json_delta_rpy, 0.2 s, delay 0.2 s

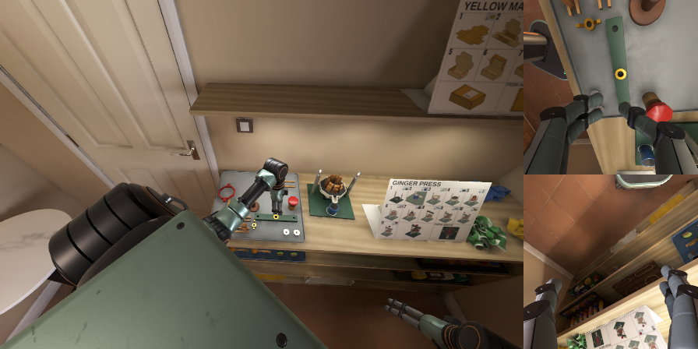R 419 -268 1037, 26 0 -97, 0 100 0, 126, tips 0 -75 146, 12 74 147, -12 74 147. L 485 280 1002, 2 -16 -99, 90 44 -5, 20, tips 0 19 145, 12 -18 147, -12 -18 147. Base. Head 41 48. Camera 108 56 1705, 50 44 -74, 66 -75 0

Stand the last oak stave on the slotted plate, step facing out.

{"right": {"position": {"x": -0.4, "y": 0.3, "z": 0.2}}, "left": {"position": {"x": -0.4, "y": 0.2, "z": 0.1}}, "base": {"forward": -2.1, "left": 2.5, "turn_left": -0.2}}
